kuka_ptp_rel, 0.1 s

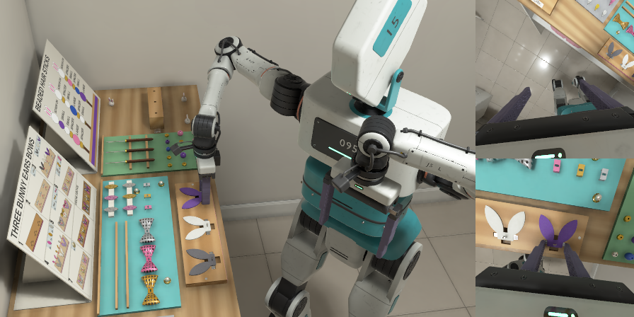R joints 100 114 -124 139 -111 78 70, 208 -405 28, 0 0 -100, -66 -76 0, 49. L joints 134 37 -98 108 129 -97 72, 347 136 358, 0 0 -100, 0 -100 0, 128. Torso joints 363. Base. Camera 1140 437 1235, -60 -47 -65, -64 77 4

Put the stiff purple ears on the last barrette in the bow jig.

R: PTP_REL {A1 1.55, A2 1.14, A3 1.85, A4 0.96, A5 1.88, A6 2.93, A7 -0.73}
R: GRIP(29.5)
L: PTP_REL {A1 0.09, A2 0.07, A3 0.06, A4 -0.03, A5 0.08, A6 -0.11, A7 -0.04}
SET_torso({t1 -0.9})
